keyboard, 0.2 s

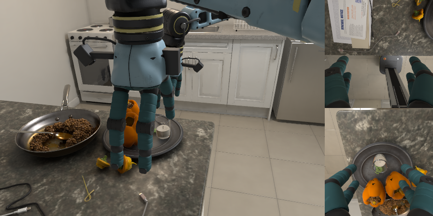R 5 312 675, -11 99 3, -26 0 -96, 83, tips 19 -50 131, 19 50 131, -19 50 131, -19 -50 131. L -29 193 301, 0 100 0, 26 0 96, 112, tips 19 66 131, 19 -66 131, -19 -66 131, -19 66 131. Camera 457, -2 46 89, 100 4 0

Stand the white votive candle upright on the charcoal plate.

R> d17 r16 s1
